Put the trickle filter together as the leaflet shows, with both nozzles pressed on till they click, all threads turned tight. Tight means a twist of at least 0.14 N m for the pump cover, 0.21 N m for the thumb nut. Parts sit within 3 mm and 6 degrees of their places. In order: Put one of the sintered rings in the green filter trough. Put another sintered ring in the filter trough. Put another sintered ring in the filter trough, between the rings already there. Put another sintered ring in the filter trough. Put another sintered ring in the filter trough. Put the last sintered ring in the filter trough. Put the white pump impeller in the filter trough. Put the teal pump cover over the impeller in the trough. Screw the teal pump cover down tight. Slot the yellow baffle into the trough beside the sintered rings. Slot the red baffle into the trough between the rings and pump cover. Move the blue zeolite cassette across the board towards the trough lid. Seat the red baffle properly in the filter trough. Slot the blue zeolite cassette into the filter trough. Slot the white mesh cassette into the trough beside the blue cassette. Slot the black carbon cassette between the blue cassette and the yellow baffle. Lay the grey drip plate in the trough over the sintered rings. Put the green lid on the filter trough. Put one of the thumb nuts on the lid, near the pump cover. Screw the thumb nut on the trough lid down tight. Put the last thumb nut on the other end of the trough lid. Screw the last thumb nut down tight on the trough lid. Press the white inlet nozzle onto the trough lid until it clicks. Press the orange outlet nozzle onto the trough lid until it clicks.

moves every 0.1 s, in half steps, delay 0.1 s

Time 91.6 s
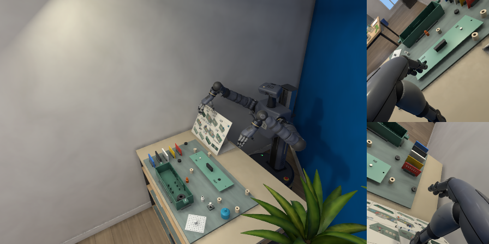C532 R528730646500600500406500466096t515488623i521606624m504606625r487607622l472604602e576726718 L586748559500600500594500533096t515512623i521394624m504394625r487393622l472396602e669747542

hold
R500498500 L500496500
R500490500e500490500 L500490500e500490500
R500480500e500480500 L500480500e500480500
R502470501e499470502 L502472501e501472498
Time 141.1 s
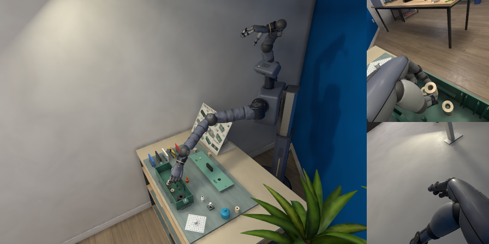C532 R607599657438573529422440484096t515488623i521606624m504606625r487607622l472604602e659628711 L450782510456590496515511598010t516471624i516437625m506455562r490457556l478459551e530717590

L502508501
hold
hold
L501508498503500499500
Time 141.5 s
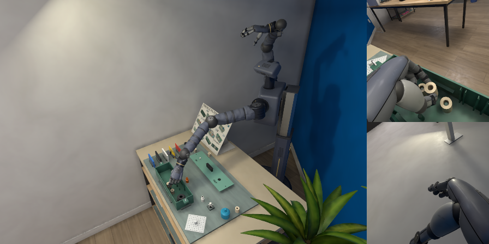C532 R607599657438573529422440484096t515488623i521606624m504606625r487607622l472604602e659628711 L450785510457590498517511598010t516471624i516437625m506455562r490457556l478459551e530719588

L502514497505500496500
L502516497
L501516498
L499518502
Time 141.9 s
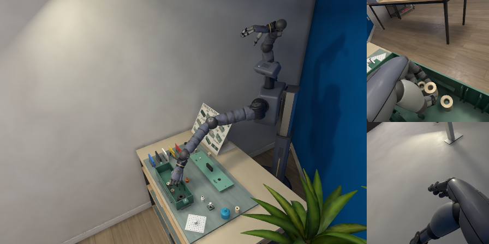C532 R607599657438573529422440484096t515488623i521606624m504606625r487607622l472604602e659628711 L450788510458591500517508598010t516471624i516437625m506455562r490457556l478459551e531721586

L502522501
L500522500
L500520500
L500512500
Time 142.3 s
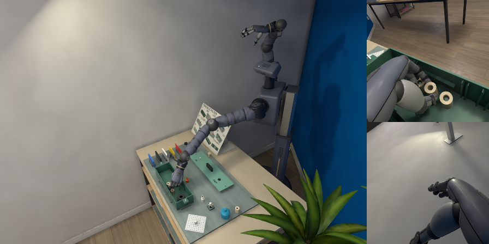C532 R607599657438573529422440484096t515488623i521606624m504606625r487607622l472604602e659628711 L450792510458591499517508598010t516471624i516437625m506455562r490457556l478459551e532725585

hold
hold
hold
hold
Lt502491498i501509498
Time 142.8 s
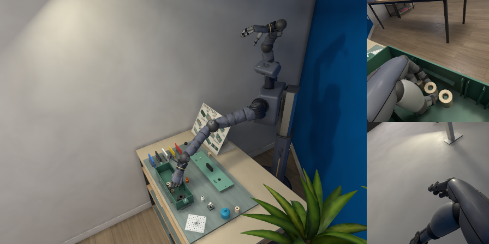C532 R607599657438573529422440484096t515488623i521606624m504606625r487607622l472604602e659628711 L450794510458591499517508598010t516471624i516437625m506455562r490457556l478459551e532726585

L500498500t500497499i500503499
Lt500501500i500499500
Lt499502500i500498500
L500486500t500502500i500498500e496478500
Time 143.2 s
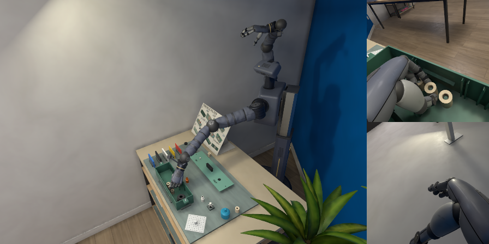C532 R607599657438573529422440484096t515488623i521606624m504606625r487607622l472604602e659628711 L450793510458591499517508598012t516472624i516436625m506455562r490457556l478459551e532726585

L503468499502500501500e491466506
L507448497502494504500i500499500m500500501e491456518
L515436495501488505500t500501500i500498500m500501505r500501502l501502503e493452531
L540432484502482504500m500501506r500502506l500502505e492442533
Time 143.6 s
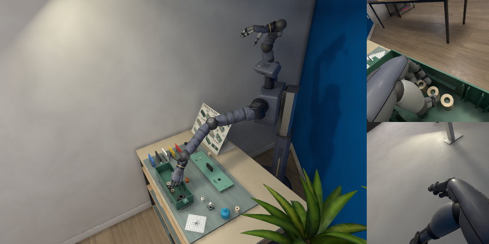C532 R607599657438573529422440484096t515488623i521606624m504606625r487607622l472604602e659628711 L451787509457590500515507599014t515473624i516434625m506455563r490457556l478459551e530720586

L565440469504476498500t500505500i500495500m500500506r500501504l500501504e494440525
L582462461507476492500t500506500i500495500m500499504r500503504l500500502
L592484455510478492500m500499503r500501505l501500502
L594498452508480491500m500501504
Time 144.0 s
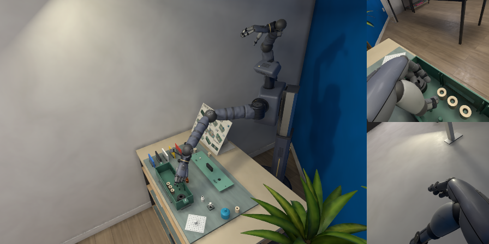C532 R607599658438573529422440484096t515488623i521606624m504606625r487607622l472604602e659628711 L463775504458591496500504600020t515477624i516429625m506456570r490459561l478460555e529708591

L595506452508482491500m500501504r500499503e502468478
L595508455508482491500l500500502e502472473
L597508456508484491500r500500501e503476472
L595508455506484490500l500500502e504482467
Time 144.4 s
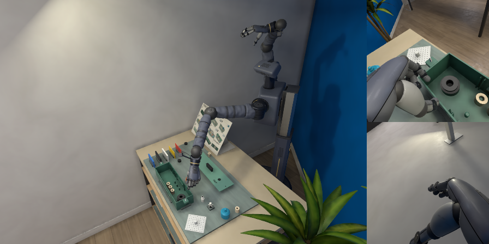C532 R607599657438573529422440484096t515488623i521606624m504606625r487607622l472604602e659628710 L486777493465594496484498599023t515480624i516427625m506456574r490460566l479461558e530699586

L593508454505484491500
L595508455505484491500
L595508455502486492500
L595508455501486491500e510486457
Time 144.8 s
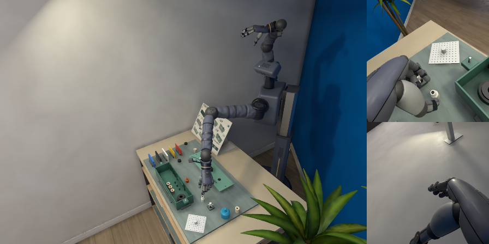C532 R607599657438573529422440484096t515488623i521606624m504606625r487607622l472604602e659628711 L507778483471596497473495596023t515480624i516427625m506456574r490460566l478461559e531696578

L595508455501486491500e511488455
L595506455500488493500
L595508455498488492500
L595510455498488492500
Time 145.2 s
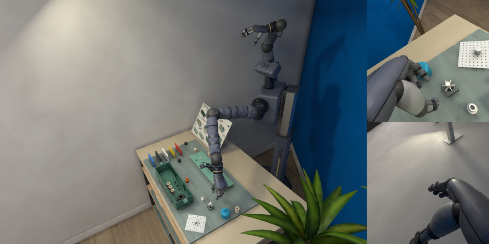C532 R607599657438573529422440484096t515488623i521606624m504606625r487607622l472604602e659627711 L525780474476597494465497594023t515480624i516427625m506456574r490460566l478461559e533694570

L592510455496490491500e517504449
L589516458498490492500e519504449
L581520463500490493500e520506451
L558524474500492496500
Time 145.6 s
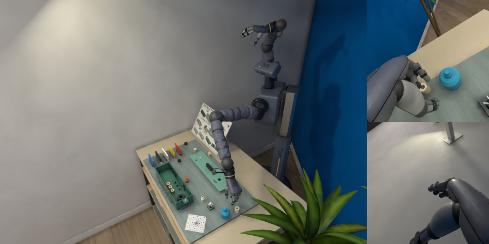C532 R607599657438573529422440484096t515488623i521606624m504606625r487607622l472604602e659628711 L545783465483598491457501590023t515480624i516427625m506456574r490460566l478461559e536695560

L533526485503496499500
L513518494
hold
hold
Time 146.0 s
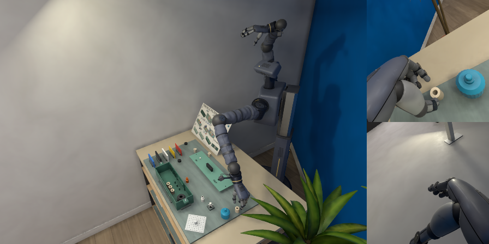C532 R607599657438573529422440484096t515488623i521606624m504606625r487607622l472604602e659628711 L553788461485599492454500589023t515480624i516427625m506456574r490460566l478461559e540696552

hold
L502510501
L502522501
L503526499
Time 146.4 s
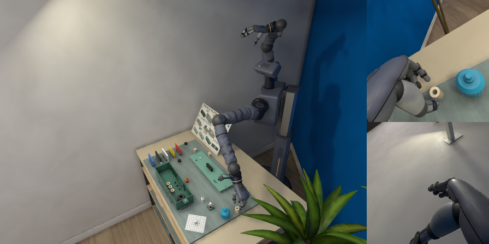C532 R607599657438573529422440484096t515488623i521606624m504606625r487607622l472604602e659628711 L553789461485599492454500589023t515480624i516427625m506456574r490460566l478461559e540697552

L502526501t500497500i500503500
L500522500t500496500i500504500
L500518500
L499512502t499497500i499504500
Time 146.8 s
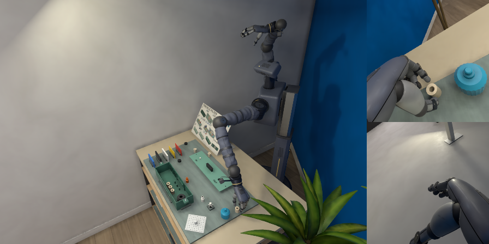C532 R607599657438573529422440484096t515488623i521606624m504606625r487607622l472604602e659628711 L554794461485599492454500589020t515478624i516429625m506456574r490460566l478461559e541699550

L502504501498502499500t499497500i499504500
Li500504500
Lt500497501i500505500
Li500505500
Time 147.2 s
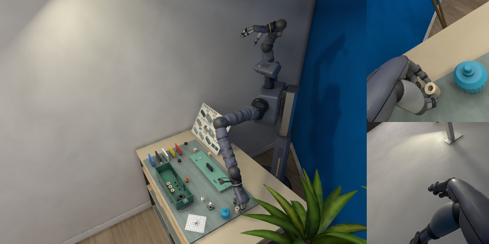C532 R607599657438573529422440484096t515488623i521606624m504606625r487607622l472604602e659628711 L554795461485599492455501589014t515474624i515434625m506456574r490460566l478461559e541699549

Lt500496500i500505500
L497498501t500497499i500502499
L489484507500502500500t501492498i501507498m500500498r500500499l501500499
L476468516498504499500t501488497i502511496m500500497r500500497l501500497
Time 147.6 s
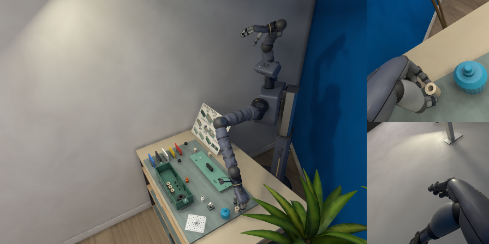C532 R607599657438573529422440484096t515488623i521606624m504606625r487607622l472604602e659628711 L554795461485599492455501589011t515473625i515437626m506456574r490460566l478461559e541699549

L454460530503504502500t501487496i502512496m500500497
L434462544510502506500i502513496m500500497r500500497l501500497e474490559
L421468550514502508500m500500497r500500497l500500498e476492558
L415472551514502508500m500500497r500500497l500500498e480492556
